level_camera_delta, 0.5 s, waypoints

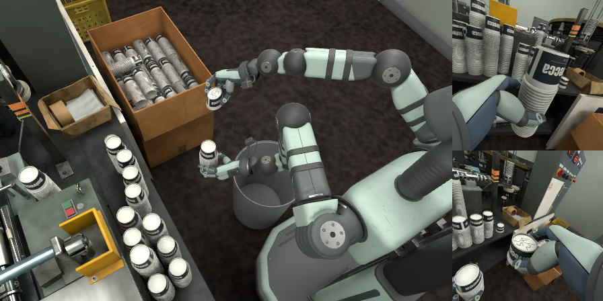R 12 809 639, -33 87 -35, -78 -4 63, 37, tips 13 16 104, 20 66 105, 5 66 105, -9 36 47. L -3 1021 532, -65 43 62, 69 1 72, 57, tips 12 -7 105, 19 -79 107, 6 -75 105, -9 -36 47. Camera 1726, 4 87 49, 100 -5 0

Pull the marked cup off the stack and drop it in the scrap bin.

R499500500500500500485t501514497i500493499m500493498r500500500 L458523419499433500485t501481498i500505501m500513498r500501500
